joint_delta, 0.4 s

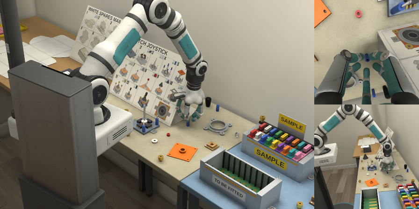R joints 9 48 98 10 35 -32, 600 -62 852, 0 10 -99, 97 24 2, 32, tips 0 -24 146, 22 -8 146, 14 19 146, -14 19 147, -23 -7 147. Torso joints 746. Base. Camera -980 -1042 2034, 69 50 -52, 59 -81 0

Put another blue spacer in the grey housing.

R498506498501495502496t500503500i498501500m498498500r502497500l503501500 B500500500
